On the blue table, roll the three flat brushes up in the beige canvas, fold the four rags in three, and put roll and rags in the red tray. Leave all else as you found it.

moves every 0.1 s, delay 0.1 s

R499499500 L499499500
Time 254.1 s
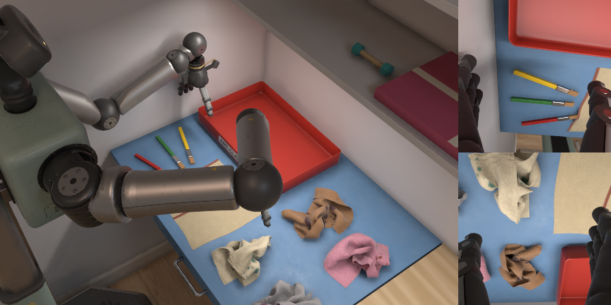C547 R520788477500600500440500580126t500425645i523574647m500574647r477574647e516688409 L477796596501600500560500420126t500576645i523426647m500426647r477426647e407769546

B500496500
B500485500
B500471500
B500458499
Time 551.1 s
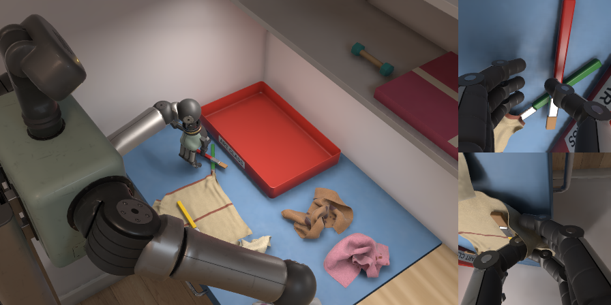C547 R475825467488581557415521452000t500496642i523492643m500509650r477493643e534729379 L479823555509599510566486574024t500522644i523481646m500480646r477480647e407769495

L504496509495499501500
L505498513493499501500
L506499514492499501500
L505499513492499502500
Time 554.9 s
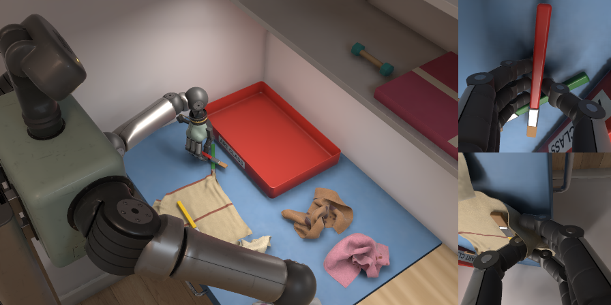C547 R475825467488581557415521452000t500496642i523492643m500509650r477493643e534729379 L482827562507600494564500577009t500516645i523490646m500489646r477490647e418763503

L499489499
L499487498
L498488497501501501500
L497489494501503502500
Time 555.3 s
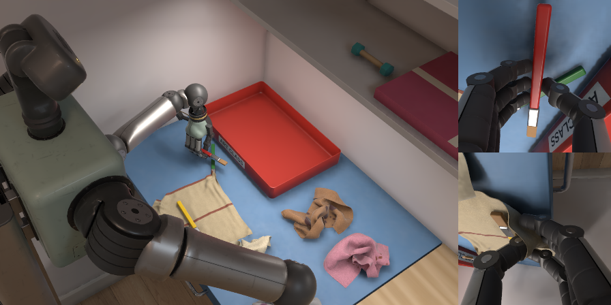C547 R475825467488581557415521452000t500496642i523492643m500509650r477493643e534729379 L482822561506600495565500576009t500516645i523490646m500489646r477490647e419763501

L497490487502504502500
L497491480503504502500
L497491474503505503500
L497493470502505503500
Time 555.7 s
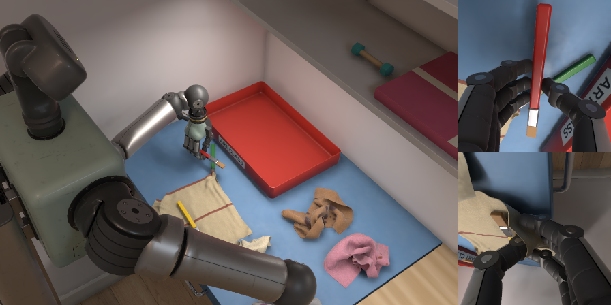C547 R475825467488581557415521452000t500496642i523492643m500509650r477493643e534729379 L481818554502600498569500572009t500516645i523490646m500489646r477490647e418766494

L497495470502505502500
L498497472502505501500
L499499473501505501500
L500500471500505501500
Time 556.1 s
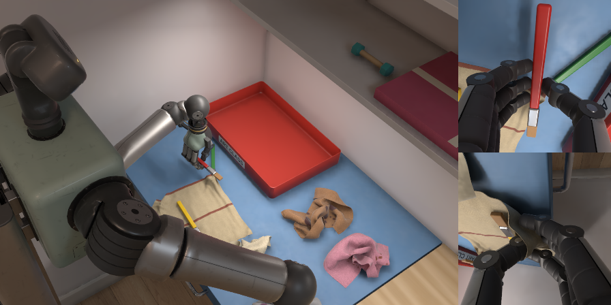C547 R475825466488581557415521452000t500496642i523492643m500509650r477493643e534729379 L481817541500600501575499567009t500516645i523490646m500489646r477490647e416769485

L500500470499505500500
L501499470499504500500
L501500469500504500500
L501500469500505500500e490503486
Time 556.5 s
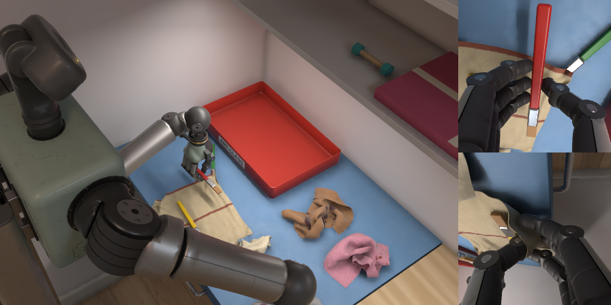C547 R475825466488581557415521452000t500496642i523492643m500509650r477493643e534729379 L482817528500600500579500561009t500516645i523490646m500489646r477490647e414770476

L500500470500505500500e486504489
L500500471500504500500e485504491
L499501473499504500500e487503491
L497501473499504500500e490502490
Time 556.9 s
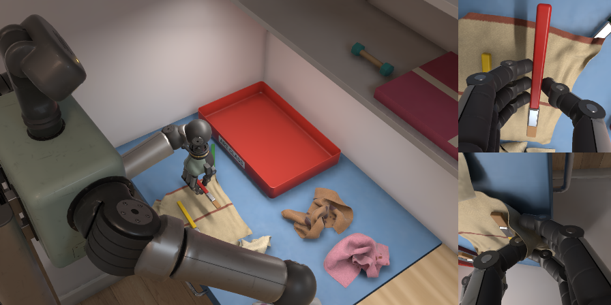C547 R475825466488581557415521452000t500496642i523492643m500509650r477493643e534729379 L482817515500600500583500556009t500516645i523490646m500489646r477490647e407772471

L496501475500504500500
L494502476500503500500
L493503476
L492504476499501500500
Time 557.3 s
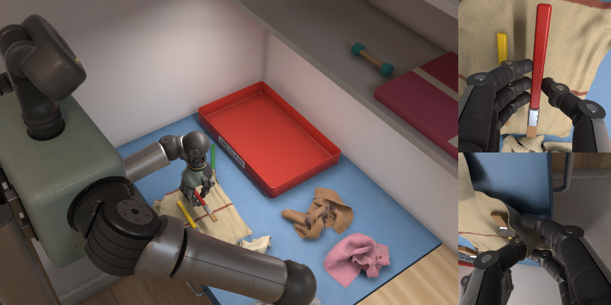C547 R475825466488581557415521452000t500496642i523492643m500509650r477493643e534729379 L480818504500600500585500552009t500516645i523490646m500489646r477490647e402772467

L491505478499502500500
L491506481i500504499m500505498
L491506485500501500500
L492506489
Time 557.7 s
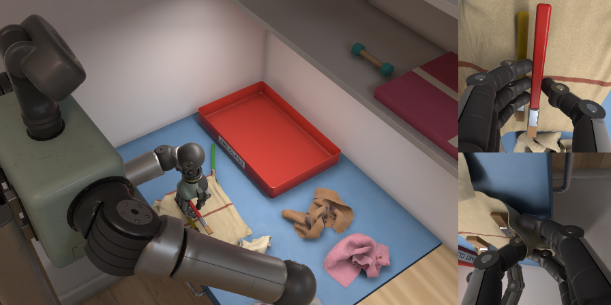C547 R475825466488581557415521452000t500496642i523492643m500509650r477493643e534729379 L477821496500600500586500550009t500516645i523489647m500489646r477490647e397773464

L493506493
L493507496
L495505498
L497503499
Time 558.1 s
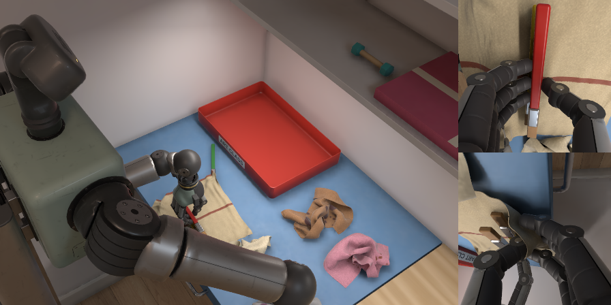C547 R475825466488581557415521452000t500496642i523492643m500509650r477493643e534729379 L475824494500600500586500550009t500516645i523489647m500489646r477490646e394773464

hold
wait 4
L499500500
hold
hold
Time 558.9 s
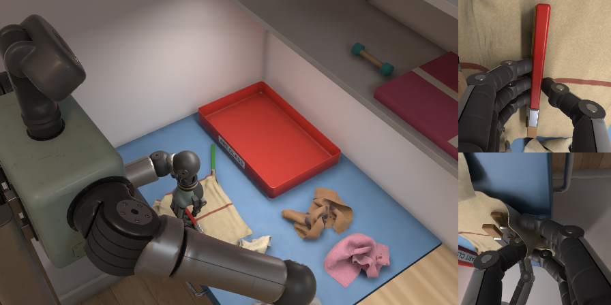C547 R475825466488581557415521452000t500496642i523492643m500509650r477493643e534729379 L475825493500600500586501550009t500516645i523489647m500489646r477490646e393773464

hold
L499500500
L498501500501501499500
L498502500
L498502500
L499503499
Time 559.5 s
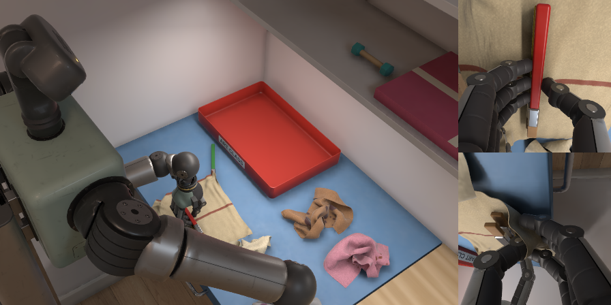C547 R475825466488581557415521452000t500496642i523492643m500509650r477493643e534729379 L474825494500600501587499550009t500516645i523489647m500489646r477490646e392773465

L499503499
L499502500
L499499500i500505498r500504499
hold
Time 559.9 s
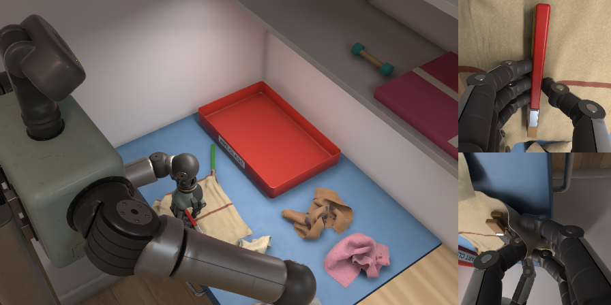C547 R475825466488581557415521452000t500496642i523492643m500509650r477493643e534729379 L474826493500600501587499550009t500516645i523489647m500490646r477490646e392773465

hold
hold
hold
hold
hold
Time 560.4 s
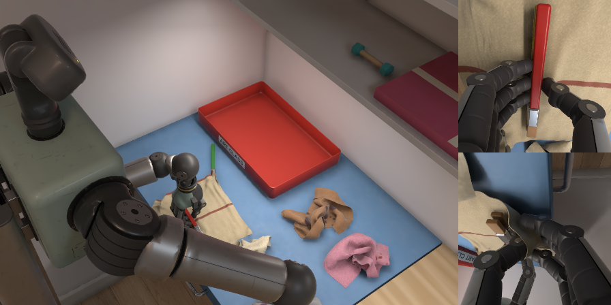C547 R475825466488581557415521452000t500496642i523492643m500509650r477493643e534729379 L474826493500600501587499550009t500516645i523489647m500490646r477490647e392773465

L498499499
hold
hold
hold
L498500500
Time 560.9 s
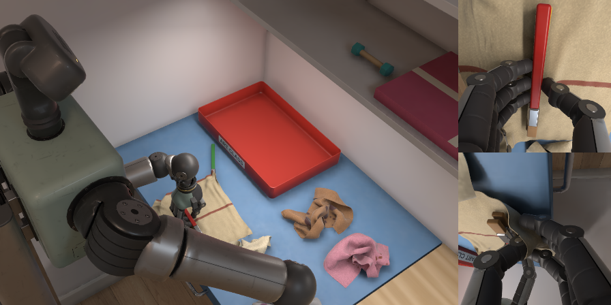C547 R475825466488581557415521452000t500496642i523492643m500509650r477493643e534729379 L474826493500600501587499550009t500516645i523489647m500490646r477490647e392773465

hold
hold
hold
Lt500492497i500504499r500503499
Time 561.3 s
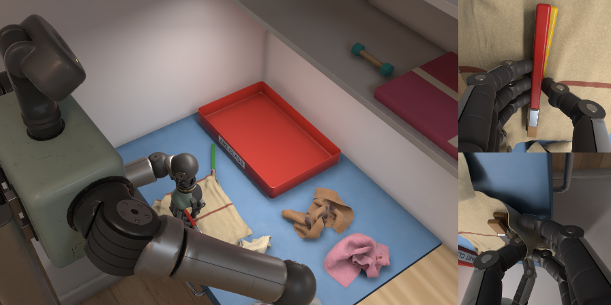C547 R475825466488581557415521452000t500496642i523492643m500509650r477493643e534729379 L474826493500600501587499550009t500516645i523489647m500490646r477490647e391773465

Lt500497499i500502500m500502499r500501500
Lt500501500i500499500m500499500r500499500
hold
Lt500501500m500499500r500499500
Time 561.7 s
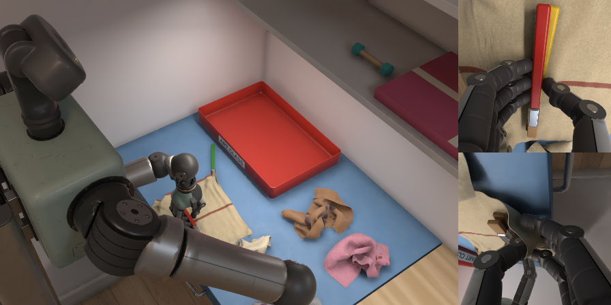C547 R475825466488581557415521452000t500496642i523492643m500509650r477493643e534729379 L474826493500600501587499550011t500517645i523488647m500488647r477489647e391773465

Lt500501500i500499500m500499500r500499500
Lt500502500i500498500m500498500r500498500
Lt500506500i500493500m500493500r500493500
Lt500508500i500492500m500492500r500491500
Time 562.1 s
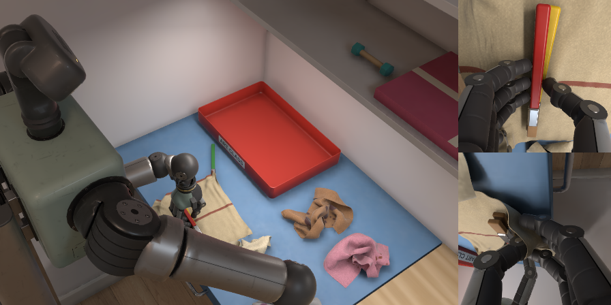C547 R475825466488581557415521452000t500496642i523492643m500509650r477493643e534729379 L474826493500600501587499550016t500520645i523486647m500486647r477486647e391773465

Lt500506500
Lt500502500
Lt500499500
Lt500498500m500499500
hold
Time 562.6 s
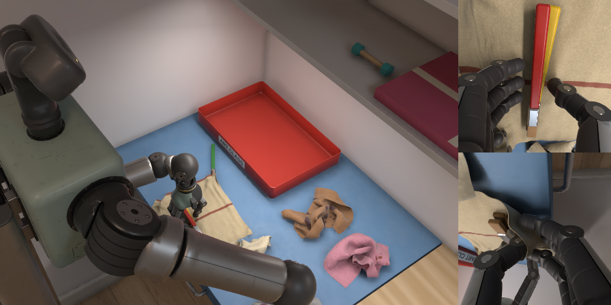C547 R475825466488581557415521452000t500496642i523492643m500509650r477493643e534729379 L474826493500600501587499550026t500523645i523479647m500479647r477479647e391773465

hold
L499497500
L500495500
L500493499
L499491500
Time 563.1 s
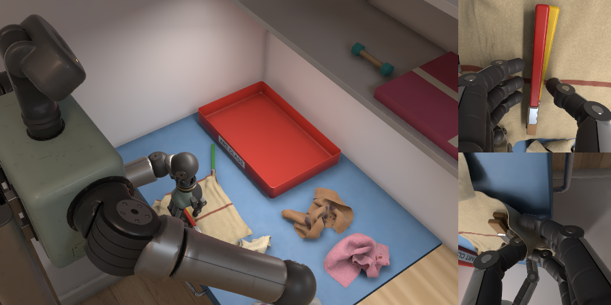C547 R475825466488581557415521452000t500496642i523492643m500509650r477493643e534729379 L474824493500600501587499550026t500523645i523479647m500479647r477479647e392773464

L499490500
L499489500
L500491500
L499494500
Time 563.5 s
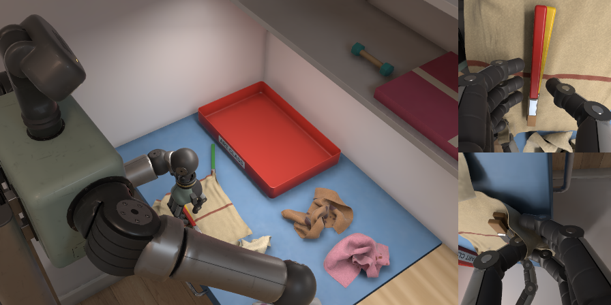C547 R475825466488581557415521452000t500496642i523492643m500509650r477493643e534729379 L474820493500600501587499550026t500523645i523479647m500479647r477479647e393773461

hold
L499499500
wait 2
L501498505i500499500m500499500
L504496512
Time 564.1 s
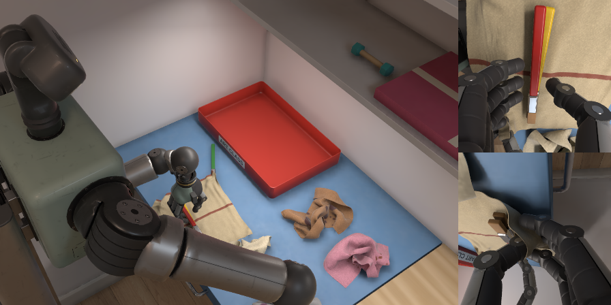C547 R475825466488581557415521452000t500496642i523492643m500509650r477493643e534729379 L474820493500600501587499550026t500523645i523479647m500479647r477479647e394773461

L508494519
L510493524e516500512
L510494526499500500500e515500514
L509495527e517499514
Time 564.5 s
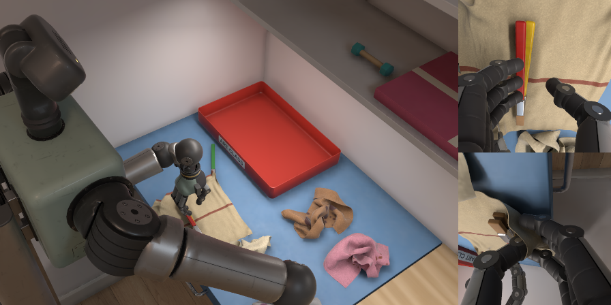C547 R475825466488581557415521452000t500496642i523492643m500509650r477493643e534729379 L478817502500600500587500550027t500523645i523479647m500478647r477479647e400773465

L508496527500501500500e518498514
L508498527500502500500e519497514
L507499527500503500500e518496515
L506499527501505500500e515496516
